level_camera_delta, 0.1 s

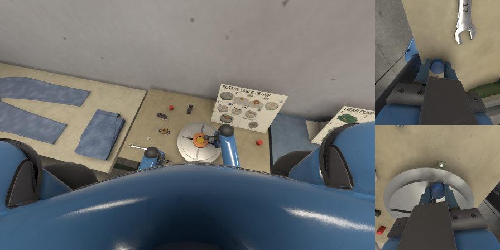R 196 813 242, 0 100 0, 21 0 -98, 33. L -187 884 142, 0 100 0, 53 0 85, 38. Base. Camera 899, 0 91 42, 100 0 0

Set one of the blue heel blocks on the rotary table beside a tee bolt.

R500500500500500500513 L500500500500500500466 B500500500
